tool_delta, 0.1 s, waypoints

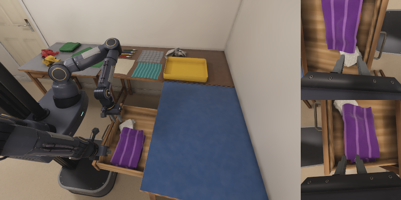R -275 749 333, 23 92 31, 97 -19 -17, 24. L -244 734 537, 17 98 -8, -97 19 17, 33. Base. Camera 1589, -3 72 69, 100 5 0

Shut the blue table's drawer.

R502501485498500499500 L486489481506500500505 B499500500
